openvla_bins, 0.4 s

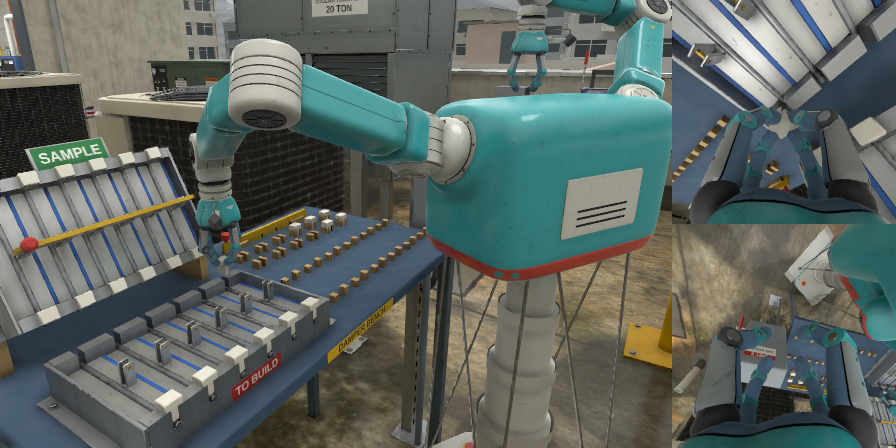R 468 -342 1202, 1 94 34, -90 15 -40, 40, tips 0 -27 123, 26 0 123, 0 26 123, -26 0 123. L -224 67 957, 1 94 34, -56 29 -77, 20, tips 0 16 122, 14 0 122, 0 -18 123, -14 0 122. Base. Camera 488, -1 -94 -34

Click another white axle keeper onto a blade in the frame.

128 128 128 128 128 128 81 128 128 128 128 128 128 128 128 128 128 128 128 128 128 129 128 128 128 11 128 128 128 128 128 128 128 128 128 128 128 128 128 128 128
